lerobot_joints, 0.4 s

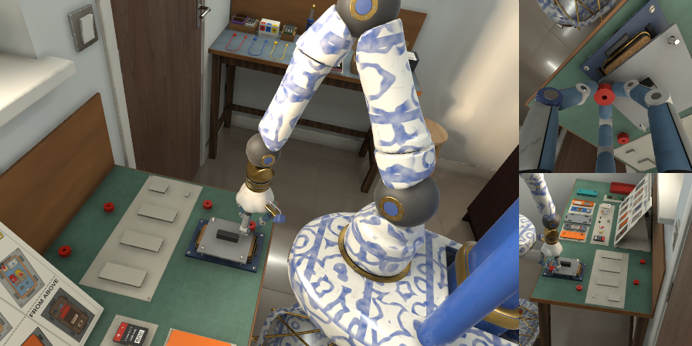R joints 28 29 25 140 -44 18 8, 352 -26 47, 0 0 -100, 88 48 0, 20, tips 0 -19 146, 15 9 146, -15 9 146. Torso joints 542. Base. Camera 213 526 737, 18 -72 -66, -93 -35 13
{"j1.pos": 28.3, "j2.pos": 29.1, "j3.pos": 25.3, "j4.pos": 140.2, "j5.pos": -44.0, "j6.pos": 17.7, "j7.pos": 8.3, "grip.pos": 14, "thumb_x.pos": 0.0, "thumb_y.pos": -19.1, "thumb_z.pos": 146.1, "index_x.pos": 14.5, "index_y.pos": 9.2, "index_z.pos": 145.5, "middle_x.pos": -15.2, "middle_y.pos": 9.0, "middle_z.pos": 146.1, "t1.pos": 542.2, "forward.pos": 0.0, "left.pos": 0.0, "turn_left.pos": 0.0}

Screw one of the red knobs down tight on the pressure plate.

{"j1.pos": 17.7, "j2.pos": 27.3, "j3.pos": 14.0, "j4.pos": 140.3, "j5.pos": -27.4, "j6.pos": 14.7, "j7.pos": 41.5, "grip.pos": 4, "thumb_x.pos": 0.0, "thumb_y.pos": -7.2, "thumb_z.pos": 141.2, "index_x.pos": 1.5, "index_y.pos": 1.4, "index_z.pos": 138.1, "middle_x.pos": -1.0, "middle_y.pos": 0.3, "middle_z.pos": 137.6, "t1.pos": 542.1, "forward.pos": -0.1, "left.pos": 0.0, "turn_left.pos": 0.0}
